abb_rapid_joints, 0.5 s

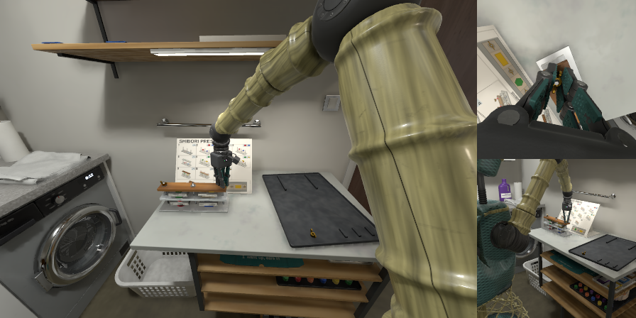R joints 147 2 20 96 -14 -54 168, 751 -54 139, -2 2 -100, -59 81 2, 12. Torso joints 458. Base. Camera 140 -17 539, 89 -16 -42, -18 -98 0
MoveAbsJ [147.1,1.8,20.3,96.1,-13.7,-54.5,168.4], vmax, fine, tool0;
g_MoveTo 11.8;
Set_torso [457.7];
Set_base [0.0,0.0,0.0];

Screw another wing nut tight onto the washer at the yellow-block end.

MoveAbsJ [147.3,1.0,19.7,96.2,-13.0,-54.1,170.0], vmax, fine, tool0;
g_MoveTo 7.1;
